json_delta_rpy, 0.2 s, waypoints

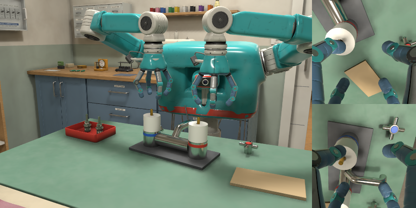R 435 -95 167, -1 0 -100, -65 76 0, 65, tips 0 -39 123, 40 0 123, 0 39 123, -39 0 123. L 488 103 168, 1 0 -100, -99 -13 -1, 65, tips 0 39 123, 40 0 123, 0 -39 123, -39 0 123. Base. Camera 1262 230 338, -91 -35 -23, -36 93 0

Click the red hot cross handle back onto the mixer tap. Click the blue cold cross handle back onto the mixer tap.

{"right": {"position": {"x": -66.9, "y": -15.3, "z": -30.7}, "rotation": {"roll": 0.0, "pitch": -0.1, "yaw": -3.6}, "grip": 0.52, "thumb": {"thumb_x": 0.0, "thumb_y": 0.7, "thumb_z": 0.0}, "index": {"index_x": 1.1, "index_y": 0.0, "index_z": 0.0}, "middle": {"middle_x": 0.0, "middle_y": 0.4, "middle_z": 0.0}, "ring": {"ring_x": 0.1, "ring_y": 0.0, "ring_z": 0.0}}, "left": {"position": {"x": -52.2, "y": 68.8, "z": -5.8}, "rotation": {"roll": -0.2, "pitch": 0.3, "yaw": 10.3}, "thumb": {"thumb_x": 0.0, "thumb_y": 0.2, "thumb_z": 0.0}, "index": {"index_x": 0.5, "index_y": 0.0, "index_z": 0.0}, "middle": {"middle_x": 0.0, "middle_y": -0.4, "middle_z": 0.0}, "ring": {"ring_x": 0.3, "ring_y": 0.0, "ring_z": 0.1}}, "base": {"forward": 0.0, "left": -0.1, "turn_left": 0.0}}
